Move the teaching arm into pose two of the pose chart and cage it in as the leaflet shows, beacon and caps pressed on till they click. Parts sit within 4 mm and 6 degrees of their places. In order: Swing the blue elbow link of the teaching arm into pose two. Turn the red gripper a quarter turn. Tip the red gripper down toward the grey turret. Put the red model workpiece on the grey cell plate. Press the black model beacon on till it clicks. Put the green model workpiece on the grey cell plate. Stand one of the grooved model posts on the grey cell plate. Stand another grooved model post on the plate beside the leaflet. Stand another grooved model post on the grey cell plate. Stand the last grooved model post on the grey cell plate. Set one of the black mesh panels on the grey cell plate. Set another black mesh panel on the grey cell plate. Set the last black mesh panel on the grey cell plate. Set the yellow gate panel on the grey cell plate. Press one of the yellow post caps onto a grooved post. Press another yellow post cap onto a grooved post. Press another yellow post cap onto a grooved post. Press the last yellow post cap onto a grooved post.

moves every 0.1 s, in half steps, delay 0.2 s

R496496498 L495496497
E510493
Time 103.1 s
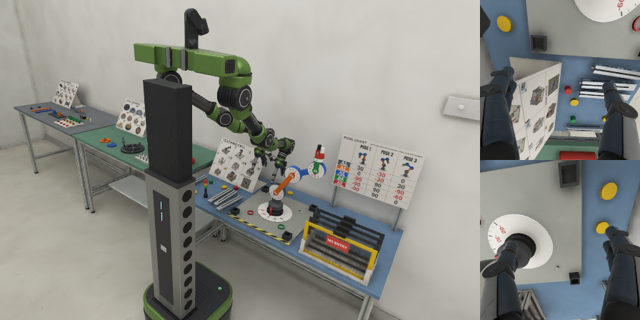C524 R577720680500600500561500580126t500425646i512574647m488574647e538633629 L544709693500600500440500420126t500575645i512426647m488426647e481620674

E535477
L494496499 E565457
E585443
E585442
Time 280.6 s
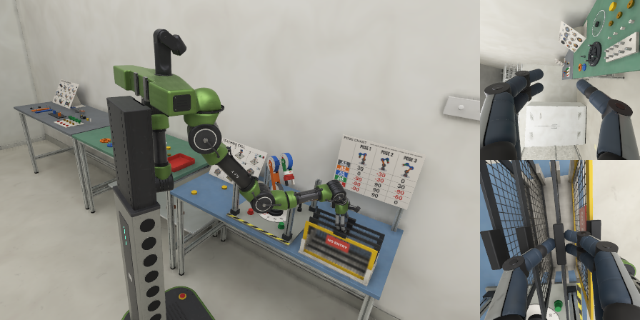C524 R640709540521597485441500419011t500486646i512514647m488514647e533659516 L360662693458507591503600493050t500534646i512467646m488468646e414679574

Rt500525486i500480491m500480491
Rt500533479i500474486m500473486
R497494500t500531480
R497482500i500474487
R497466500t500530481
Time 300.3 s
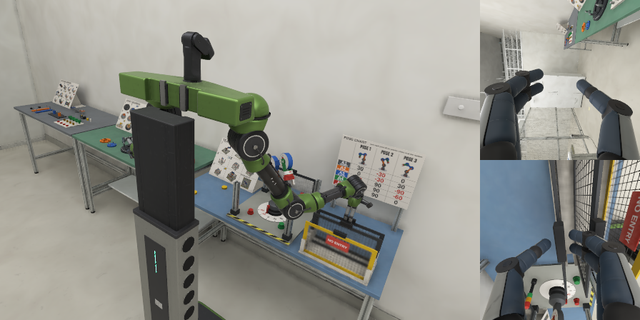C524 R655709560500600501441501419026t500478646i512521647m488521647e564663514 L349662642434507574505600494050t500534646i512467646m488468646e436679544

Rt500505500i500495500m500495500
Rt500505500i500495500m500495500
Rt500505500i500495500m500495500
Rt500505500i500495500m500495500
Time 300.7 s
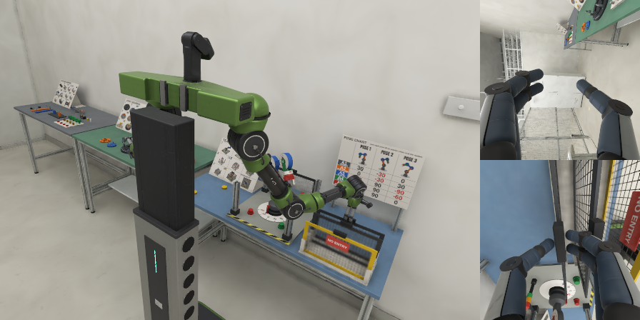C524 R655709560500600501441501419014t500484646i512515647m488515647e564663514 L349662642434507574505600494050t500534646i512467646m488468646e436679544

Rt500506497i500496498m500495498
Rt500518491i500486494m500486494
Rt500529482i500477488m500477488
R499494498t500531480i500475487m500474486
R499482498i500474487
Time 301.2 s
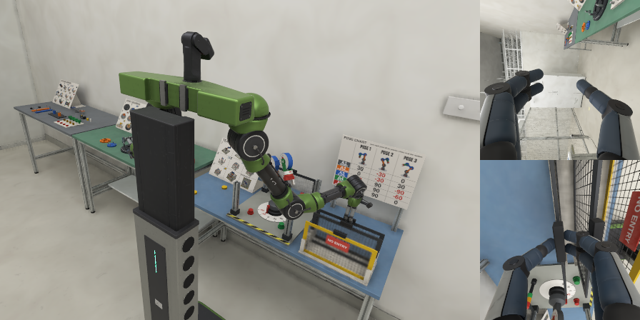C524 R654709560500600501441501419009t500487645i512513646m488513647e564663514 L349662642434507574505600494050t500534646i512467646m488468646e436679544

R499466498t500530482
R497442500
R497418500t500529482
R497398500
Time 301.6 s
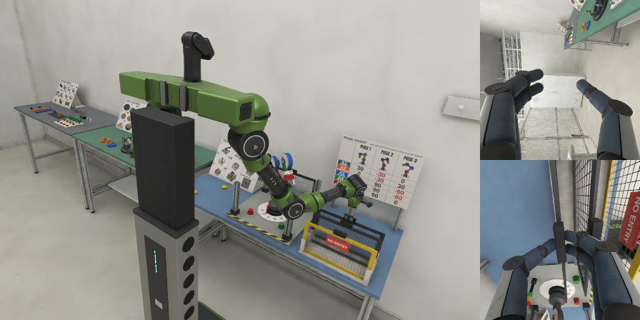C524 R655706560500600501442501419007t500488644i512513646m488513646e565663514 L349662642434507574505600494050t500534646i512467646m488468646e436679544

R497384500
R497376500
R499372498
R497372500
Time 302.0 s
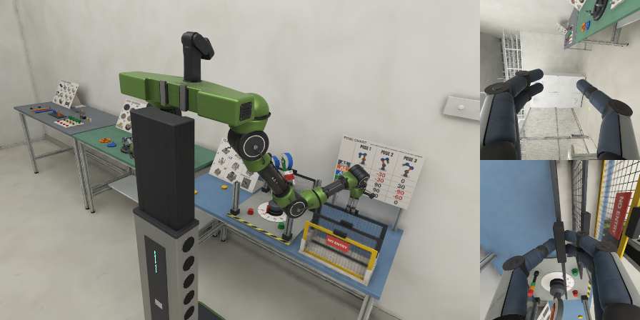C524 R655691560500600501442501419007t500488644i512513646m488513646e568660515 L349662642434507574505600494050t500534646i512467646m488468646e436679544

R498372497
R496372498
R496374498
R496388498
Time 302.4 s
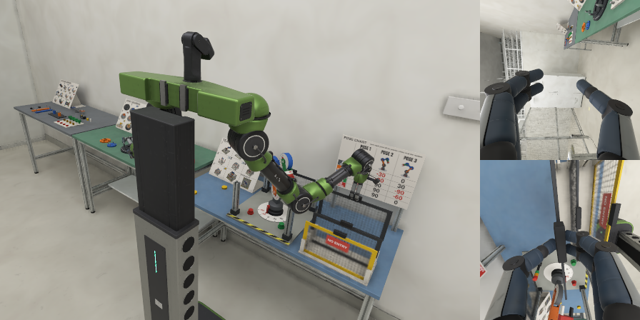C524 R655671560501600501442501419007t500489644i512513646m488513646e574655517 L349662642434507574505600494050t500534646i512467646m488468646e436679544

R497408500
R497440500
R497466500
hold
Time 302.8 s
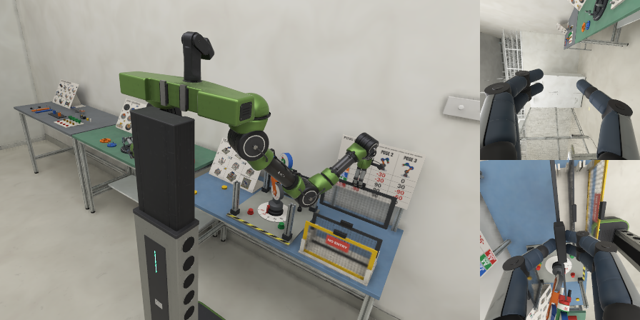C524 R655654560500600501442501419007t500489644i512513646m488513646e579649520 L349662642434507574505600494050t500534646i512467646m488468646e436679544

hold
hold
hold
R488480518501492494500
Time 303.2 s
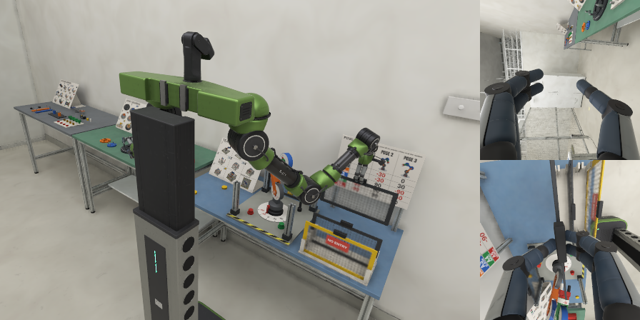C524 R655652560500600501442501419007t500489644i512513646m488513646e580648520 L349662642434507574505600494050t500534646i512467646m488468646e436679544

R477462541502486489500t500528484i500473486m500473486
R462440568503476480500
R451426586506468477500
R443416599510462473500
R438414603513458474500
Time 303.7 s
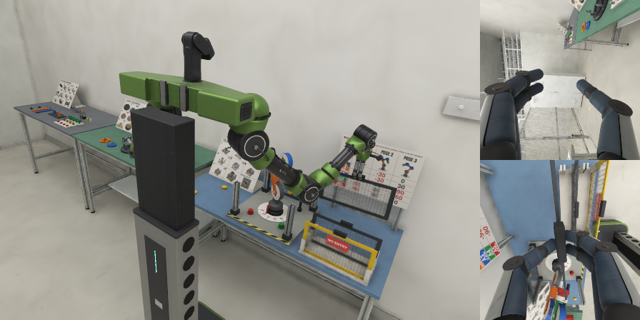C524 R652646567507600502449505414007t500489644i512513646m488513646e579647524 L349662642434507574505600494050t500534646i512467646m488468646e436679544

R434414600519456475500
R431416600522454475500
R427416598522454475500
R427416598524454476500
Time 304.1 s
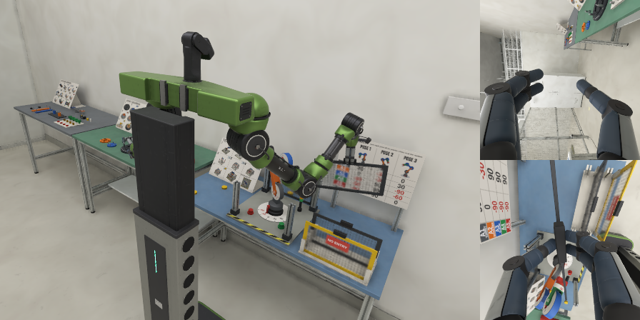C524 R643633584520597512471518406007t500489644i512513646m488513646e577645531 L349662642434507574505600494050t500534646i512467646m488468646e436679544

R424418597526456477500
R421420597524456478500
R417424598522458479500
R417428598521460481500
